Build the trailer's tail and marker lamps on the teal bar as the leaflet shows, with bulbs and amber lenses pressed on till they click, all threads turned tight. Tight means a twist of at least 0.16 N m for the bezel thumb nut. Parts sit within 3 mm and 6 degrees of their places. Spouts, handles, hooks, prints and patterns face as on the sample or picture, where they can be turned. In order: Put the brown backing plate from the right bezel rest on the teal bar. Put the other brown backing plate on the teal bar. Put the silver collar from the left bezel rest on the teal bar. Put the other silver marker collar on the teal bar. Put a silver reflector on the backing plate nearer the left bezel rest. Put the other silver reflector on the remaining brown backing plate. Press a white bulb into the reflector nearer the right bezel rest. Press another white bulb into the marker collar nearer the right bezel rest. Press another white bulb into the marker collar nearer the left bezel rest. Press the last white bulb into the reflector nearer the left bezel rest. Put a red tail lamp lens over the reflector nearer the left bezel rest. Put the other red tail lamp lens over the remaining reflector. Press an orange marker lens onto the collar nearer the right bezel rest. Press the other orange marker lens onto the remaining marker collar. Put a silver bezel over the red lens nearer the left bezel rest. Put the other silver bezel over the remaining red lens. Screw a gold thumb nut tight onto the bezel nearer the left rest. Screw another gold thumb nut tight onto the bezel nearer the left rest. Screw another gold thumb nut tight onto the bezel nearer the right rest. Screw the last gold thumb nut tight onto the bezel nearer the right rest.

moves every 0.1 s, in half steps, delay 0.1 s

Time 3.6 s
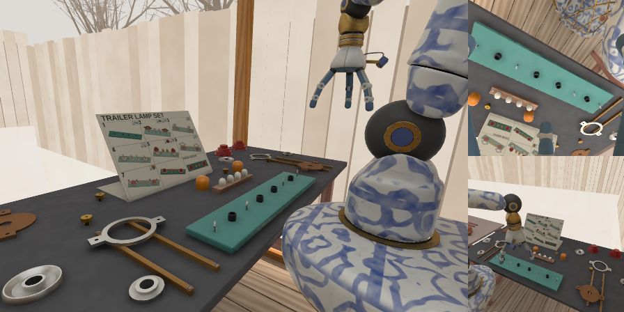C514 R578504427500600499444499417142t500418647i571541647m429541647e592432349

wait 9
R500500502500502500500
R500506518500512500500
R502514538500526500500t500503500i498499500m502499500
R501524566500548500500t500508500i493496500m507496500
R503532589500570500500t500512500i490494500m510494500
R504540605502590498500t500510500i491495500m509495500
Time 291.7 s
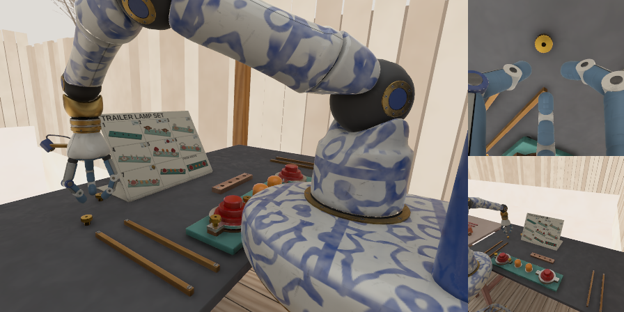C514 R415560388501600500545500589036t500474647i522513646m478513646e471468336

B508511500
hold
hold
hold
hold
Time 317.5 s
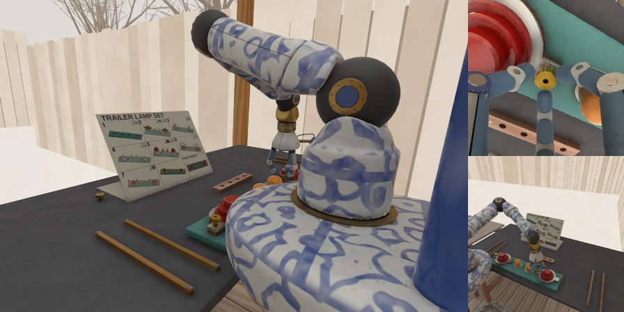C514 R547563453506599509453510412027t500478646i517511645m480510646e488467397

R500492498493386489500i502501501m500501500e514474497
R500498500493384489500t500499501i503501501m500502501e514478499
R498500500493384489500t500499501i502501501
R500498500493384489500
R500498500493384489500e522472500
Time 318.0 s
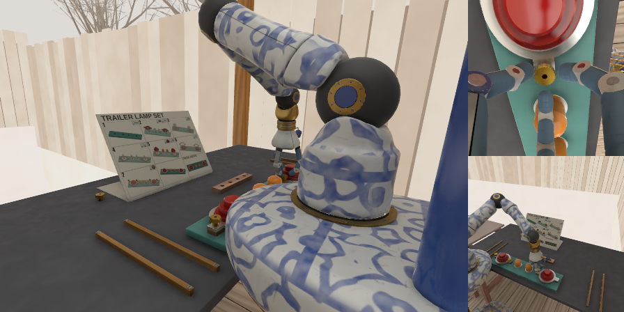C514 R546562453506599509554504416030t500477647i520512646m480511646e493459397

R500500500493384489500i501500500
R500500500493386489500
R502500500493386491500e528472501
R500498500493384491500
R500498500493384489500
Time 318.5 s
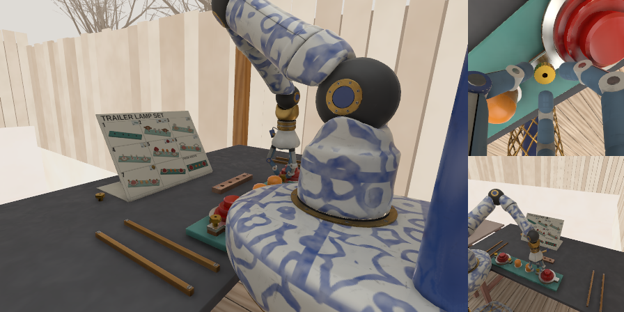C514 R547562453506599509600494505031t500477647i521512646m480512646e500452397

R500498500493384489500
R500500500493386489500
R500500500493386489500e532476501
R500500500493384489500
R500500500493384489500
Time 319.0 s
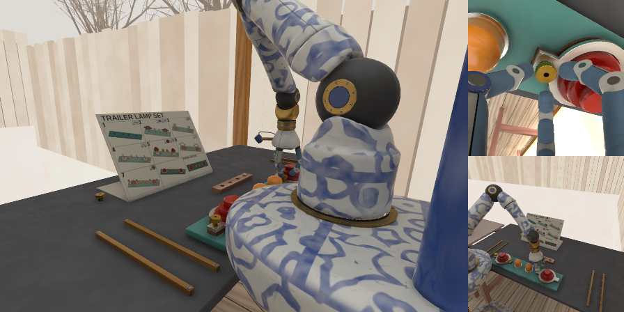C514 R546562453506599509544489589031t500477647i521512646m480512646e510445397

R500498500493386489500
R500498500493386489500
R500500500491386489500e536484502
R500500500491386489500
R498500500493384491500
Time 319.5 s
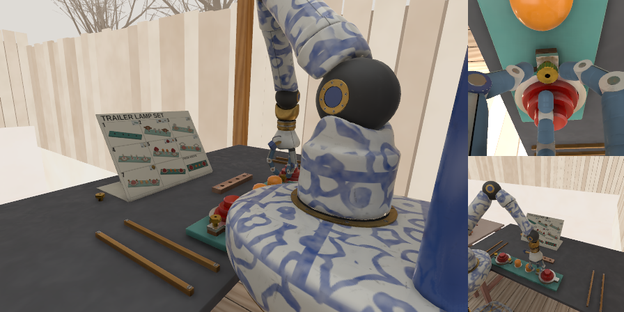C514 R547562453506599509444497583031t500477647i521512646m480511646e520439398

R498498500493384491500
R500498500493386489500e534490501
R500500500493386489500
R500504500493386489500
R502508502493386489500
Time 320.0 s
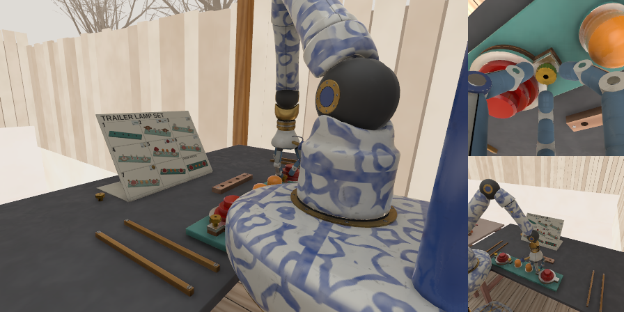C514 R547562453506599509401507492031t500477647i521512646m480512646e531436398

R500512500493384491500t500505500i496497500m505498500e533502509
R500514500493384491500i491495500m509495500e533504511
R500512500497410492500t500506500m504498500
R500506500498456496500t500506500i496498500m500500499
Rt500502499i498498499m504498498
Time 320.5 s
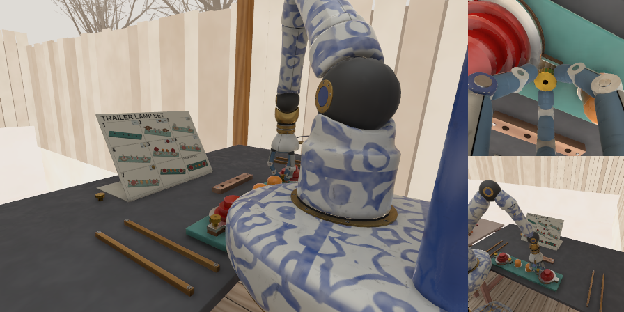C514 R547565453506599509440511421021t500482647i515509647m483510647e538437400

R500502502t500506497i493495496m510494496
Rt500509495i488491493m515492493
R500502500502526502500t500516492i480487488m521488488
R500502500503566506500t500522487i473483480m528484480
R500502500505596509500t500522487i472483480m528483480
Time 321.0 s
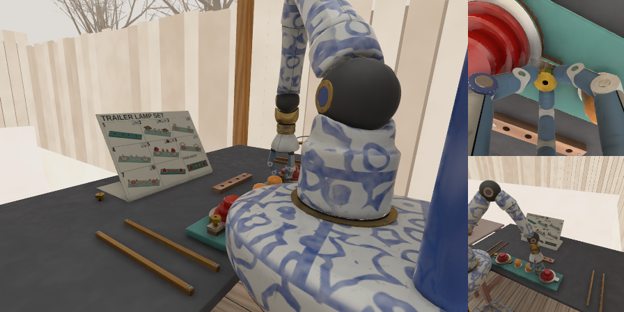C514 R546565453506599508425510435017t500483646i514508646m486509646e536437400

R502502500507606511500
R502500500507608509500i473483480
R500500500505608509500m527482480
R500502500505608511500e458510500
R502502500507608511500
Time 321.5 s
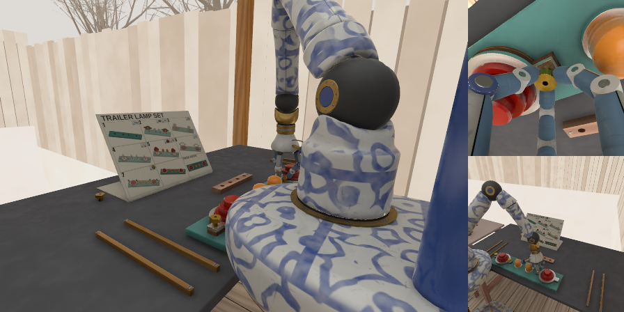C514 R546565453505600508404503527017t500484646i513509646m486509646e527439400

R502500500507608509500
R502500500507608509500
R502502500507608509500
R502502500507608509500
R502500500507606509500
